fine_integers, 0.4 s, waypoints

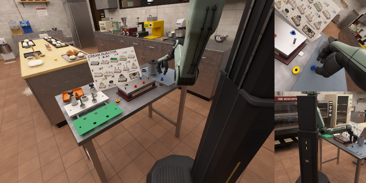R 182 -553 84, 0 0 -100, 74 -67 0, 24, tips 19 34 149, 31 78 150, 8 78 150, -14 48 80. Base. Camera 211 472 535, 16 -83 -53, -99 -15 -6
18159,-55320,8366,-28700,-12759,-43,2442,1948,3433,14859,3065,7774,14994,842,7795,14987,-1369,4848,7986,0,0,0

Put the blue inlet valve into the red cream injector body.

18051,-55494,3707,-28720,-12753,-10,2432,1951,3372,14857,3060,7801,15016,840,7790,14990,-1368,4847,7995,-4,2,-2
